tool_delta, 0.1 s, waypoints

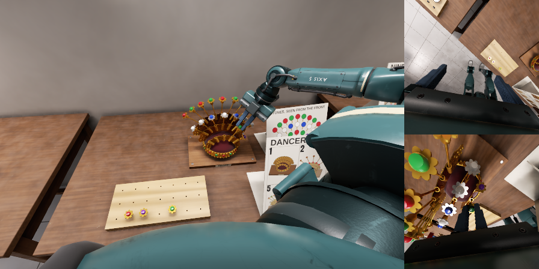R 150 437 475, -41 91 -5, 71 29 -64, 14. L -409 155 143, 0 100 0, 81 0 58, 110. Base. Head -36 46. Camera 639, 0 72 70, 100 0 0

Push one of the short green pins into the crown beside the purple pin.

R501501512502498500486 L500500500 B500500500 E501500
